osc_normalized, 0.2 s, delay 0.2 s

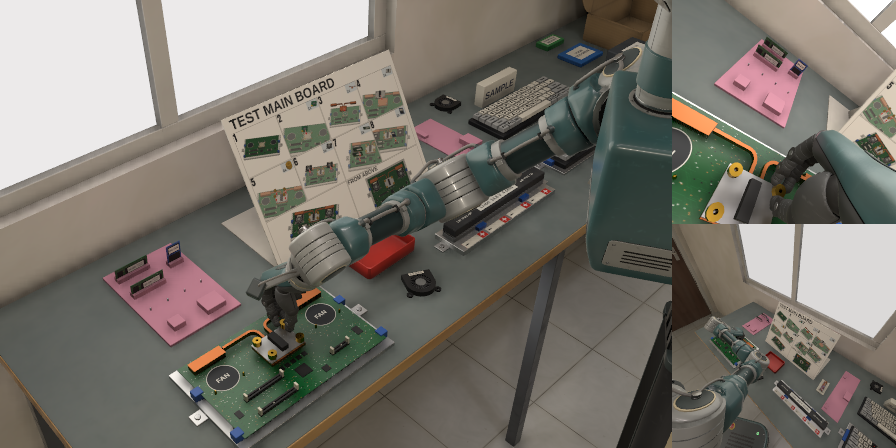R 546 90 851, -6 5 -100, 80 -60 -8, 7, tips 13 34 124, 23 56 125, 6 56 124, -10 42 56, -22 42 51. Base. Camera 189 948 1802, 23 -75 -63, -96 -29 0

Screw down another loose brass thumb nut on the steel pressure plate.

[-0.002, 0.000, 0.014, 0.000, 0.002, 0.639, 0.74, 0.000, -0.012, 0.002, 0.001, 0.010, 0.001, 0.000, 0.012, 0.002, 0.000, 0.000, 0.000, 0.000, 0.000, 0.000, 0.000, 0.000, 0.000]
